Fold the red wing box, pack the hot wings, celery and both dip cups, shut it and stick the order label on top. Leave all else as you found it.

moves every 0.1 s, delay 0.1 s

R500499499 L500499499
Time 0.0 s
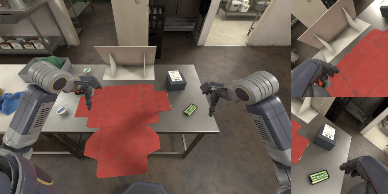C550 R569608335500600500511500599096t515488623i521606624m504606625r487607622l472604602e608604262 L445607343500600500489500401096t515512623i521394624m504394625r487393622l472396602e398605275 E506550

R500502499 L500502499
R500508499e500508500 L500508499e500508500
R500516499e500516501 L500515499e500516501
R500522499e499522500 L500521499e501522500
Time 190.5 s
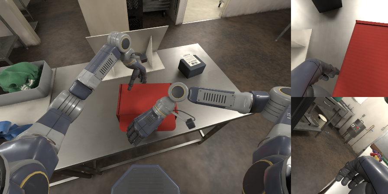C555 R496628290471595487428469438045t515516624i521576625m504576626r487576622l473578609e602578297 L491624358485589456438457435096t515511624i521398626m504396626r488396622l472397603e434593308 E500555

L503494503490503508500
hold
hold
hold
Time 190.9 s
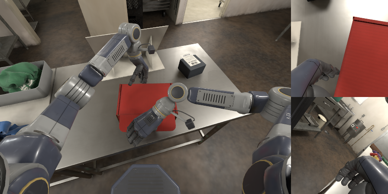C555 R496628290471595487428469438043t515518624i521576625m504576626r487576622l473578609e601578297 L492622359473579445441441445096t515511624i521398625m504396626r488396622l472397603e443584314 E500555

hold
Li500497499
R500500500
R498502503 Li500498499
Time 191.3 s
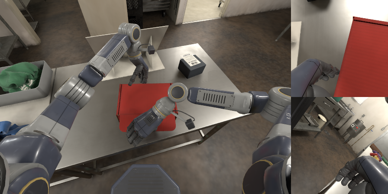C555 R496628290471595487428469438043t515518624i521576625m504576626r487576622l473578609e601578297 L492622359474579445441442444096t515511624i521397625m504396626r488396622l472397603e443584314 E500555

R496503507501500500500
R498499508505501503500
R500493508509501507500
R501489511510500509500
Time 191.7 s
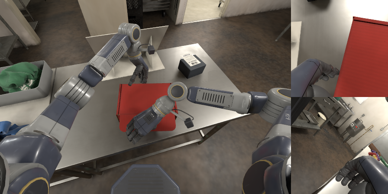C555 R495628293467594492428470437041t517520624i521576625m504576626r487576622l473578609e601579297 L492622359474579445441442444096t515511624i521398625m504396626r488396622l472397603e443584314 E500555

R501488516511500509500t497497501 Li501497499
R500489520512500509500e506503492
R500491524512500508500t492491501e505504493 Li503500500
R501493524511500508500t490487501e503507492
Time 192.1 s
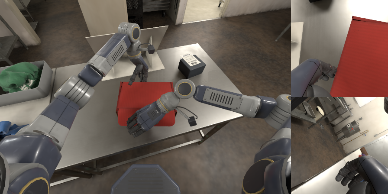C555 R495623301454588508433471431032t522529623i521576625m504576626r487576622l473578609e606582292 L492622360474580446442443443096t515511624i518391622m504396626r488396622l472397603e443584315 E500555

R501494523510500508500t488483501e503508492 Li504506502
R500496517509500507500t488483501 L500502495498501501500i505507503
R500497512508501505500t490485500 Li505507503
R500498507505501503500 Li505506502
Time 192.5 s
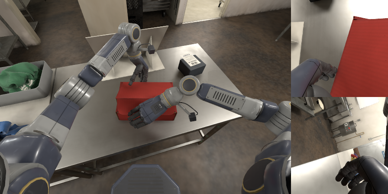C555 R495621309445582519436473428044t513516625i521576625m504576626r487576622l473578609e607585288 L492622359474580445442442443096t515511623i520395624m504396626r488396622l472397603e443584314 E500555

R500499502502500501500
R500500501t497494500 L499500496i504505502
Rt498496500 Li503503501
Rt499497500
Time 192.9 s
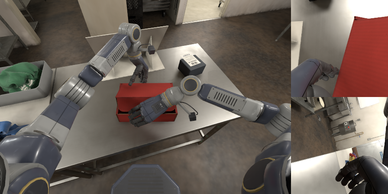C555 R495621309444581520436474428048t511513624i521576625m504576626r487576622l473578609e607586287 L492622359474579445442442443096t515511623i522397625m504396626r488396622l472397603e443584314 E500555

Rt500498500
R500497497499500499500t500499500 Li502503501
R499491489496500497500t501500500
R498483482494500495500t501501500 Li501503501
